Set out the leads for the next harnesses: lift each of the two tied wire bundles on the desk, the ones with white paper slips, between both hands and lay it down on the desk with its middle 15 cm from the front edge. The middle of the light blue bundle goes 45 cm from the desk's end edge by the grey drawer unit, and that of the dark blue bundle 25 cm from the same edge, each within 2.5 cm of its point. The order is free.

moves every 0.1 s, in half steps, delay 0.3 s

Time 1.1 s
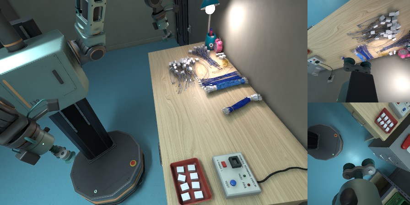C543 R423587305525597508587482454040e341503294 L502583457524597497556489582040e458489405

hold
R500504500 L500504500
R500514500e500514500 L500514500e500514500
R500528500e498528501 L500528500e497528499
R500538500e500540500 L500538500e499540498
R500548500e501544497 L500548500e504544500
R500552500e503546496 L500552500e505544502
R500544500e502542499 L500544500e501542502
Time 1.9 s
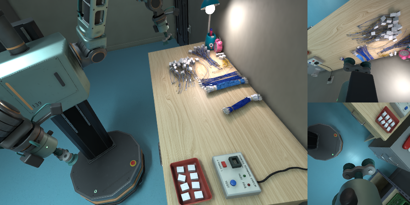C543 R423592305525597508587482454040e342506294 L502588457524597497556489582040e458492405

R500542500e500542500 L500542500e500542500
R497542499e500542500 L498540501e500542500
R497542499e500542500 L497540499e500542500
R500538500e498540501 L500538500e499540498
R500540500e500542500 L500542500e500542500
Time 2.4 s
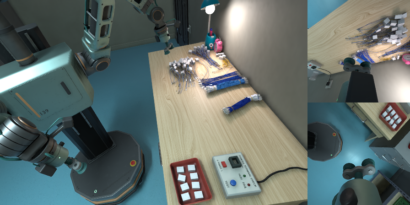C543 R423605305525597508587482454040e342518293 L502601457524597496556489582040e459504406

R500540500e500540500 L500540500e500542500
R500540500e500540500 L500540500e500540500
R500538500e500540500 L500538500e498540501
R500534500e498538501 L500534500e495540498
R500524500e496530505 L500524500e492532497
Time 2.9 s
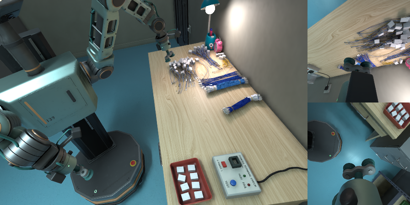C543 R423615305525597508587482454040e342530293 L502611457524597496556489582040e459515406

Re497514504 Le495516498
hold
hold
hold
hold
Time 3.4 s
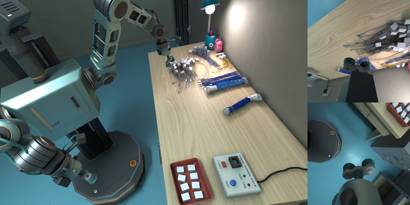C543 R423622305525597508587482454040e341538294 L502618456524597497556489582040e458524405

hold
L500502500500504500500
L505506502504510500500e503500505
L513512504508520503500e505502509
L521518505513532503500e510502515
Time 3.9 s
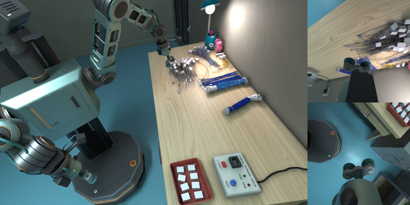C543 R423622305525597508587482454040e341538294 L502618456524597497556489582040e458524405

L528522506514544502500e512502519
L534526505519554502500e515504524
L541532501521562503500e515504526
L549532495523570502500e517504529
L556532491523576502500e518506531
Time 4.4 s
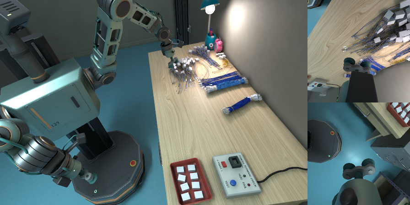C543 R423622305525597508587481454040e341538294 L506622458522597499574484565040e460524409

L560532485525580501500e519508533
L565528478527584500500e517508534
L569524472526586498500e517510534
L569520465525584496500e517510534
L567512459527580495500e516510532
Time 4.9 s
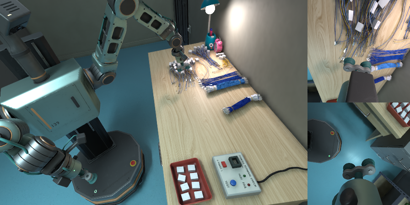C543 R423622305525597508587482454040e341538294 L520631456522597505598478501040e465526417

L563506457526576494500e514510531
L560500456523570493500e513510529
L552496458521562494500e514510527
L545494461521554494500e510510524
L539492467517546494500e508508521
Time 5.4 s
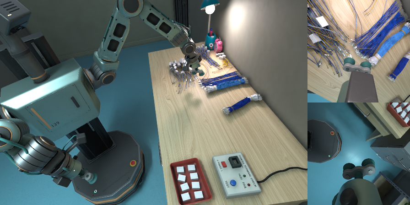C543 R423622305525597508587482454040e341538294 L540635445532594509563486423040e470529426

L530490471513536495500e508508516
L520492478512526496500e505504511
L512494487507516496500e504504507
L506496495e500502504
hold
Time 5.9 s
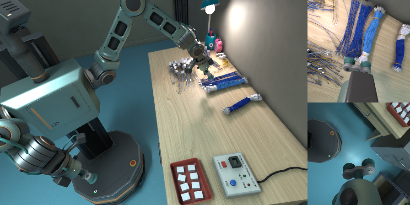C543 R423622305525597508587481454040e341538294 L551633436540592508526497403040e473531432

L500500500500500500500
hold
hold
R507504510502502499500
R522510525506506495500
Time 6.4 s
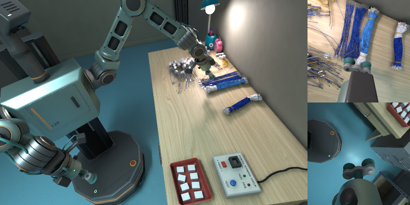C543 R423622305525597508587482454040e341538294 L553633435541591508519500402040e473532433

R539518541512512492500
R550524553517516489500
R552526559520518487500
R551524557524520485500
R549524556524520485500
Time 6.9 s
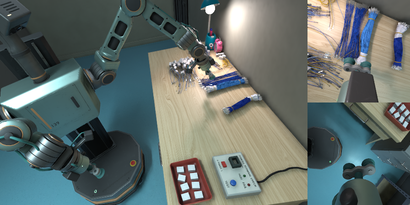C543 R429625312529595512583481447040e345541293 L552633435542591508519500402040e473532433

R547522552524518485500
R547522552527518486500
R548524554527518486500
R551524555528518488500
R555524559528518488500
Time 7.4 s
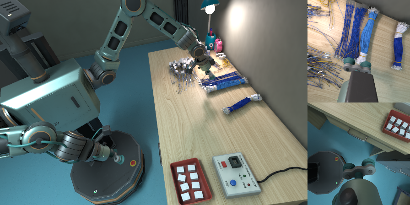C543 R443631327544586525570485430040e354552288 L553633435542591508519500402040e473532433

R552526559524514490500
R548524554519512493500
R541518544513508495500
R532514536
R518510522
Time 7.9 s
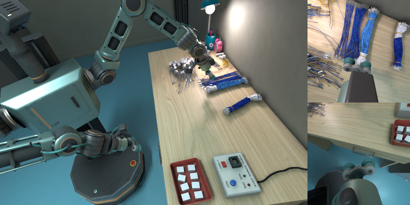C543 R457638342556574537557498418040e366566287 L553633435541591508519500402040e473532433

R507504510
hold
R499500498
hold
hold
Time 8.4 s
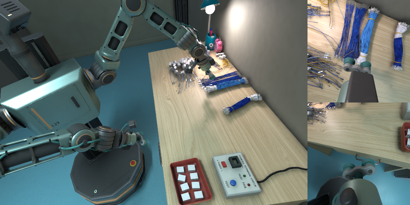C543 R463641349558572539555501417040e373572290 L553633435541591508519500402040e473532433

L508520494e517512480
L520540486e534526465
L528554481e543538469
L528560481
L527560486
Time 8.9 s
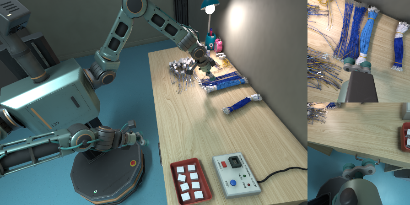C543 R463641349558571539555500417040e373572290 L554636434541591508519500402040e475533432

L523558493
L516546496
L511534499
L504520503
hold
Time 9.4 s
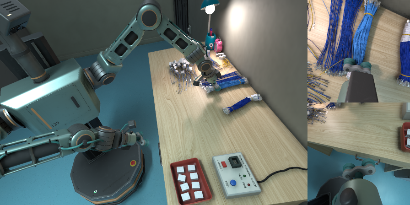C543 R463641349558571539555500417040e373572290 L561651430541591508519500402040e486545426

L501516506
hold
R503500501
hold
hold
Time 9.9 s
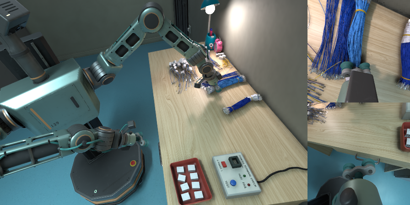C543 R463641349558571539555500417040e373572290 L562653429542590508519500402040e488547426

L493514499
L481512489499500503500
L464512473497498504500
L447510457497496504500
L437510447498492505500
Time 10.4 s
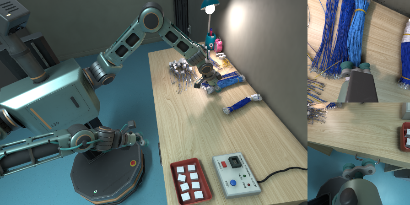C543 R463641349558571539555500417040e373572290 L561653428542591508519500402040e488547425

R502502499 L433510440497490508500
L432510438496490509500
L431510439495490507500
L430510442496488509500
L430510442496488509500
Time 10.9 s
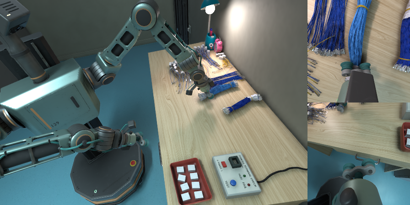C543 R463641349558571539555500417040e373572290 L548653418537592509524500403040e483542419

L432510441496488509500
L430510442497488511500
R500500500 L431510443498488510500
L430510442497488508500
R502500499 L428510442497488508500
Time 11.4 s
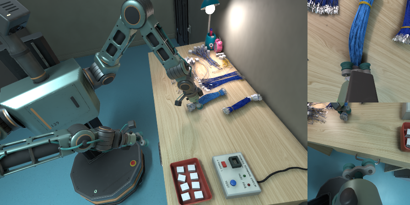C543 R463641349558571539555500417040e373572290 L528654400529595509536498407040e477537411

L427512445497490508500
L432512450497490508500
L439512455497492508500
L450512463498494505500
L461510473
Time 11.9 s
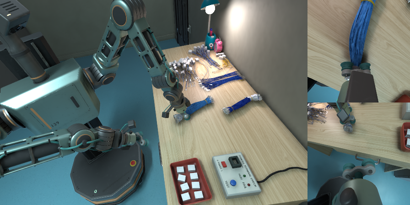C543 R463641349558571539555500417040e373572290 L509654385522597510546499411040e471534402

L474510484499498503500
hold
hold
R503502501 L498506501
R509502509501500497500 L500486500
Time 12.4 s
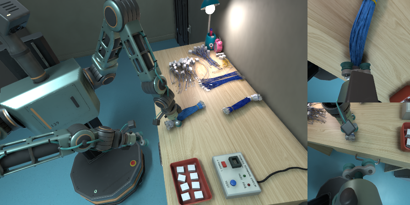C543 R463641349558571539555500417040e373572290 L499654377518598511550500413040e466532396

R518502518504502494500 L504460503499500503500
R525500528506504490500 L530450519494500510500
R527500536507504487500 L557454536488502520500
R532502537508504485500 L577474546485502528500
R533504539509504482500 L584494549484500531500
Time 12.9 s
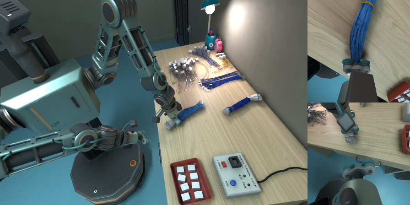C543 R466641351561569539554500416040e375573291 L499649377516598510550500413040e464530399

R533502535511504481500 L583502548484500531500
R532502536511504481500 L580502547484502531500
R530506536511504481500 L580502547483502529500
R530512536511504483500 L583502548483502529500
R526522529510504484500 L585502549485500528500
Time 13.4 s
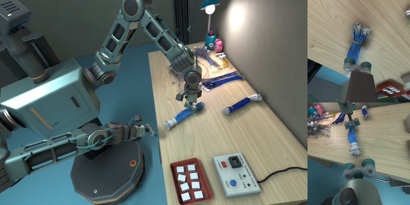C543 R475642361572555542551499414040e380581294 L520644390489599495549501413040e476534420

R523532522508504485500 L584508551486500525500
R514536513508504489500 L566526541490500516500
R508534507505502493500 L542546526496500506500
R504530503 L519548511499500503500
R501524502 L503542501
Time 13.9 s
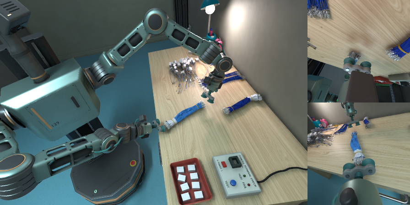C543 R482648369580540544548499412040e386595297 L543645403464591481547500412040e492553430

L497524499
L499508498
hold
hold
R501502502 L497500499
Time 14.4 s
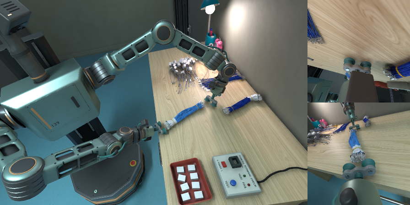C543 R483654370582538544547500412040e387602298 L547655405462590480547501412040e498565431

R507500505502498499500 L486500498499498498500
R515498512502496499500 L473498496499496498500
R520498517500496500500 L468496494499496498500
R517498516500496500500 L469498496500496500500
R513498509 L478500496
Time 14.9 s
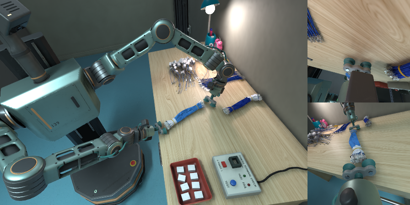C543 R483654370581538544548500412040e387603299 L546655405463591480548500412040e497564431

R513500507 L483500493
R510500506 L487500493
hold
R501498502
R500496500 L496498497
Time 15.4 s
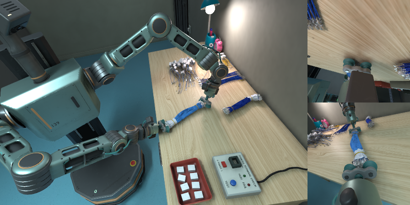C543 R488653374580537547550500414040e390603303 L539655403464591479550500413040e495559434

R501490502 L496492497
R503482501 L497484499
R502468504 L498468501
R501454506 L496454502
R503446510 L498446505
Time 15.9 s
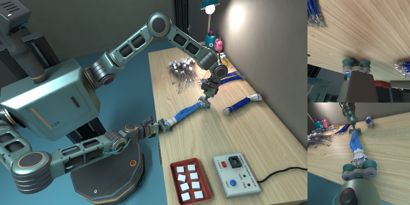C543 R488652374580537547550500413040e390603303 L538654403464591479550500413040e494558434

R504446512 L497446508
R502458513 L497460508
R503472510 L498474505
R503486505 L499486503
hold
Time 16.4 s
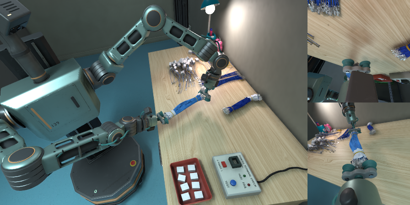C543 R488640376580537547550500413040e390596303 L538642405464591478550499413040e490552435

hold
hold
R507502514500496500500 L498502514500496500500
R511510526500494500500 L499510530500494500500
R510532524500494500500 L498534530500492500500
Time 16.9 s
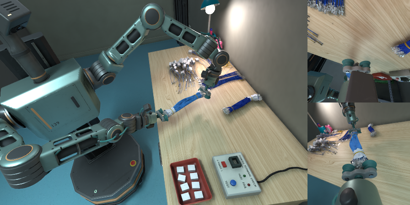C543 R488638377580537547550500413040e390593303 L538640406464591479550500413040e489550436

R509552513500492500500 L497554520500492500500
R507556505 L496556509
R505548504 L496548502
R502536504 L496538500
R499526503 L497526499
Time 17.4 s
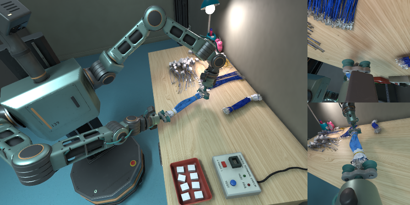C543 R490645380578537551554500416040e392598306 L538647412465591477555499416040e491553439

R501514502 L496514497
hold
hold
R501512502
R498510501 L502498499
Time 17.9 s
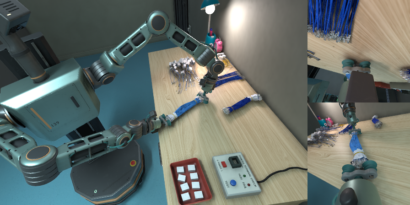C543 R490652381577538551555500417040e393603308 L538655412465591477555499416040e494558439

R491502496 L513490507
R480492488 L523478515502500499500
R477466482 L525454514504500491500
R475446481501502502500 L522432507509502482500
R473440469496504509500 L520434494511506474500
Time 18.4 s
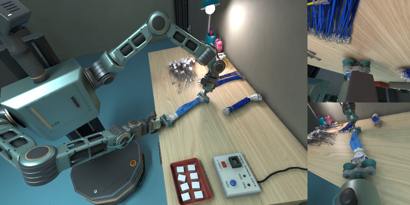C543 R490653380576540551556500417040e393603308 L539655413465591476555499416040e494558440

R473446455493506517500 L523448479514506470500
R471470443491508522500 L528466468516506469500
R469494435489508523500 L529478460518506469500
R469504430487508522500 L528486459518506469500
R470506432488510524500 L527486460516508469500
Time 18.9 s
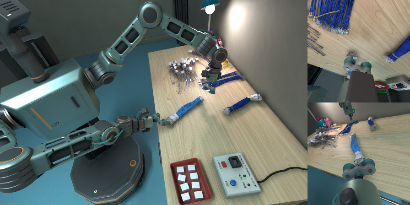C543 R482639371575547547552502415040e387590300 L546639412484598486551496414040e488547434

R471506434488510524500 L529488460516508469500
R470506432489510522500 L528488459516506469500
R469506430488510520500 L529488456519506470500
R469506430489510519500 L533486454519506470500
R473506438492508515500 L535484451519506470500
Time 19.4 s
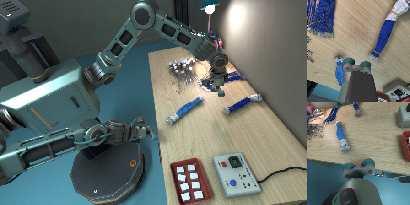C543 R475640355567565536545503411040e380578295 L554636402510600501545496411040e483541418

R477504447494506510500 L536484448516506474500
R480504456 L533486454510504484500
R486504469 L527488464504500494500
R494502483 L515494481
R498500496
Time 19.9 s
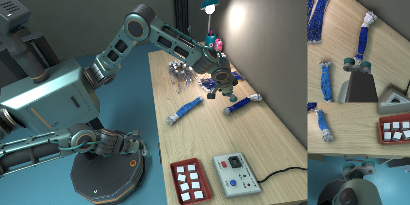C543 R466642336559577524536501407040e374571291 L564632388537591516539500408040e479543399

hold
L498498501
hold
hold
L506520508
